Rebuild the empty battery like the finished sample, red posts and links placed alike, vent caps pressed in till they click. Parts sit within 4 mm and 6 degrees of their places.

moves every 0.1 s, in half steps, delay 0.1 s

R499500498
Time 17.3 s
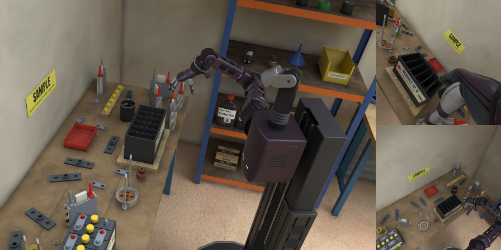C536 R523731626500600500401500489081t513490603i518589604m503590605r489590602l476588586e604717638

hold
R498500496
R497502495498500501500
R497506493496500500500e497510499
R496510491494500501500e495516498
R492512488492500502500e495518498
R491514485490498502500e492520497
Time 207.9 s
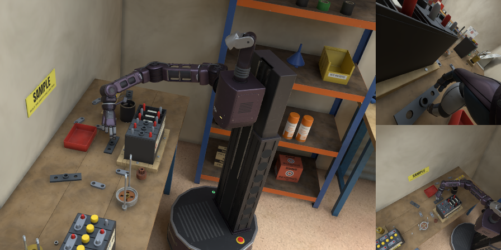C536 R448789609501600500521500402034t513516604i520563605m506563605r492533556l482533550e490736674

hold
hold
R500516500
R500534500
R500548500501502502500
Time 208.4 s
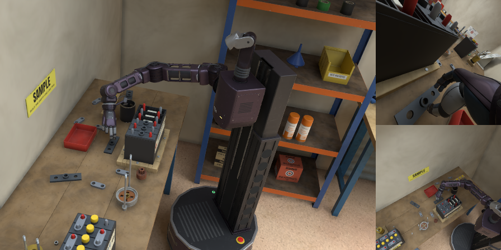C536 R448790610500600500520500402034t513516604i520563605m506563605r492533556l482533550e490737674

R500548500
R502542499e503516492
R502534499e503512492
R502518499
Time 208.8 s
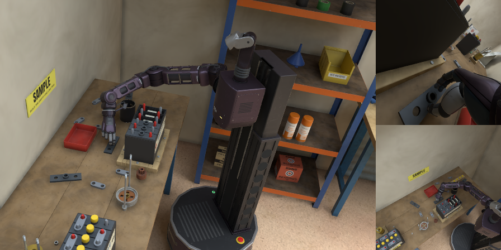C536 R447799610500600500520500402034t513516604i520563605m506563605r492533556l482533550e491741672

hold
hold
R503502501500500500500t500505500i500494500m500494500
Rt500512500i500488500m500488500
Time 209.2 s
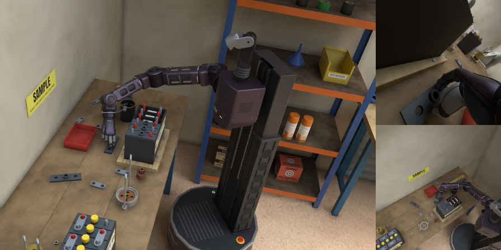C536 R447801610500600500520500402034t513516604i520562605m506563605r492533556l482533550e491742671

Ri500488500
Rt500503500i500498500m499499500
Rt501509497i499497498m499497498r500501498l500500498
Rt501516494i499494497m499494496r500500497
R502502499t502518494i499491497m500492497l501500498
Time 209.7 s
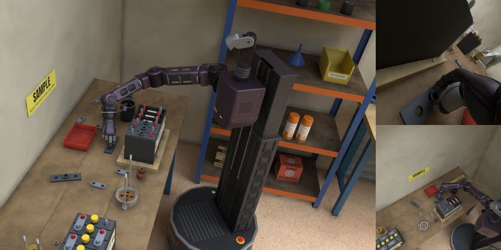C536 R447801610500600500520500402020t513523605i520556606m505555605r492534555l482533550e491742671

R504492498t502517494i499490497m500491497r500500498l501500498
R504480498r500500498
R502456499500508500500t502514496i498491498m500493498r500500498l500500498
R504434498500516500500t501511497i498493498m500495498r500500498l500500498
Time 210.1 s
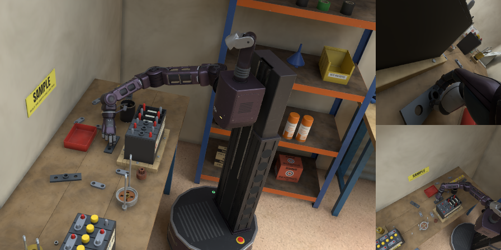C536 R448800610500600500520500402017t513525604i520555605m505554605r492534552l483533547e491742672

R505410496500524500500r500500498
R506394493500528500500r500500498l500500498e500440538
R507384488500532500500t501514496i499492498m499494498r500500498e499432531
R511384481500532500500t501516495m499493497l500501498e503432525
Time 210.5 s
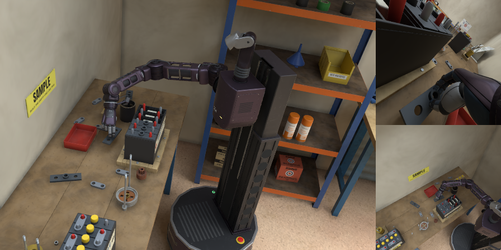C536 R448784609500600500506500400018t513524604i519555605m506554605r492533550l482533545e491733678

R516384473500534500500t501518494i499490497m500492497r500501498e501436515
R521386466500534500500e503434505
R532396454500532500500i499489497l500501499
R540400444500532500500r499501499
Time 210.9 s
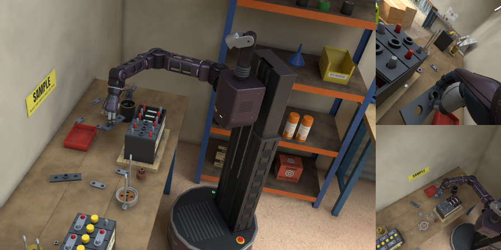C536 R450762605500600500483500401017t512524604i520555605m506554605r492534548l482534543e491720681

R552416431499532498500
R562428425499534498500
R576444422500534500500
R584458425500534500500t503518494m499491497r500501500l500501500
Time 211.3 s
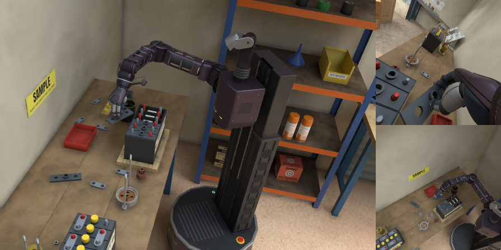C536 R459745592500600500462500407017t512524604i520554605m506554605r491535547l482534543e491709676

R593472430500534500500e505444445
R600482435500534500500
R608494443500534500500
R610506453499534498500
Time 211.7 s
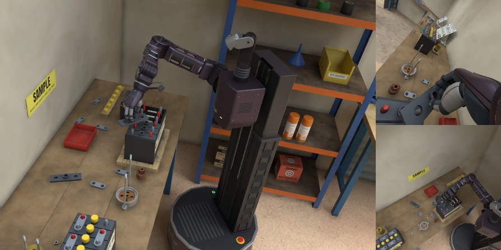C536 R476739579499600501442500418017t513524604i520554605m505553605r491536547l482535543e492698665

R601522466499532498500e519454436
R585532478497526499500e526448442
R552526489500516500500e521460464
hold
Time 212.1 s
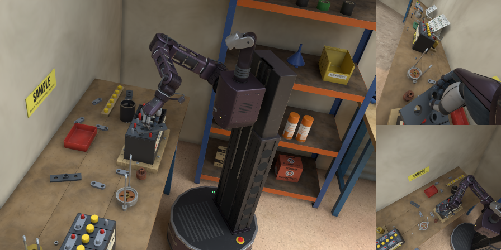C536 R495743572500600500427500432017t513524604i520554605m505553605r491536547l482535543e495689653

hold
Rt501513497i498493498m500495498
hold
B500501497
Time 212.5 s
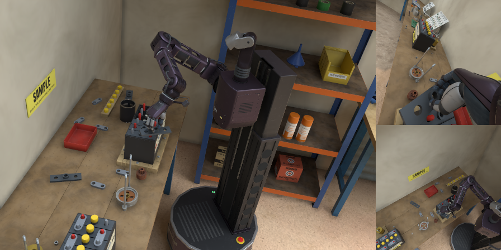C536 R498744571500600500425500434017t513524604i520554605m505553605r491536547l482535543e496687651

B499502486
R504500498500502500500 B499505471
B499507456
B498510443
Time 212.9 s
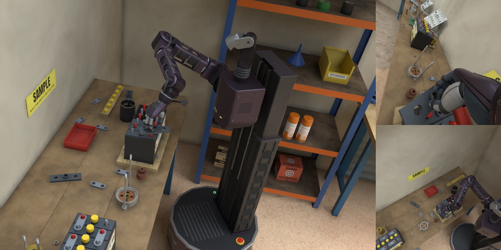C536 R496744574500600500422500437018t513523605i519554605m505553605r491536547l482535543e498687654

B498511433
B498512428
R502498499 B498513425
B497513424
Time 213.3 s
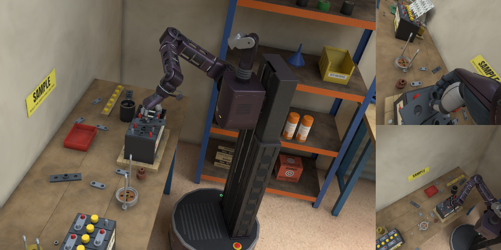C536 R491744589500600500412500453018t513523605i519554605m505553605r491536547l482535543e506687667

B497512428
B498511436
B499509447
B499507460
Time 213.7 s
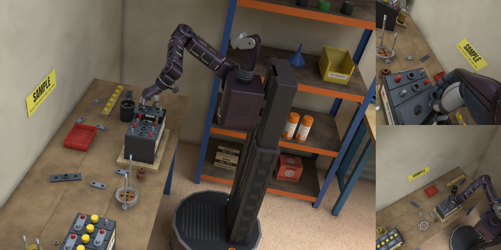C536 R488744607500600500404500472018t513523605i519554605m505553605r491536547l482535543e519687680

Rt500514496 B499504476
B499501490
hold
hold
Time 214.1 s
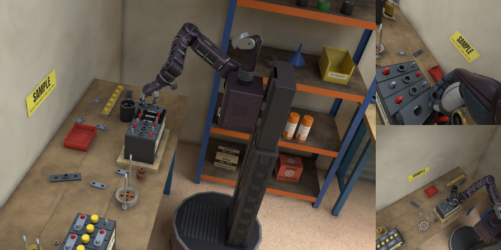C536 R488744614500600500402500479018t512524605i519554605m505553605r491536547l482535543e525687685

hold
hold
R503518496
R503534496
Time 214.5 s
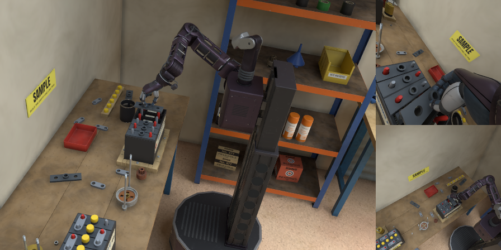C536 R488744614500600500402500479018t512524605i519554605m505553605r491536547l482535543e525687685

R503536496
R501524497
R503514496
R503510496
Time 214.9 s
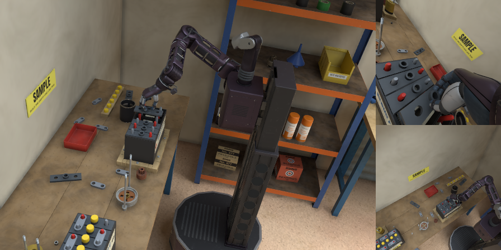C536 R488750614500600500402500479018t512524605i519554605m505553605r491536547l482535543e523690684

R501506497
R501504497
hold
hold
